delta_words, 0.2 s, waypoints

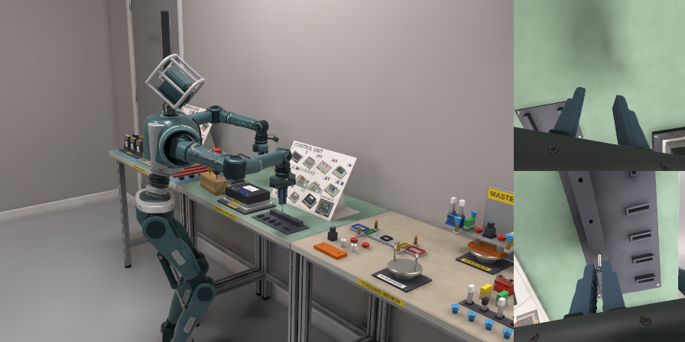R 110 796 2240, 0 100 0, -80 0 -60, 8. L 23 776 2750, 1 100 -1, 22 -1 -98, 35. Base. Camera 880, 0 28 96, 100 0 0

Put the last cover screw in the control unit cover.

R left 13 up 25 away 13 tipleft 1 close 8 L right 0
